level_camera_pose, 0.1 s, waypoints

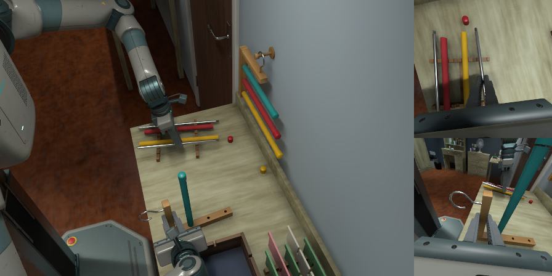R -162 916 521, -32 45 83, 93 0 36, 19. L -159 965 859, 23 97 -5, 17 -9 -98, 9. Base. Camera 1029, -4 74 67, 100 6 0
R459729380468545583593500536019 L460741465523597495517491402009 B500500500

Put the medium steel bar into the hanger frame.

R459729380467545583593500537000 L461738460517598489526484405000 B500499500
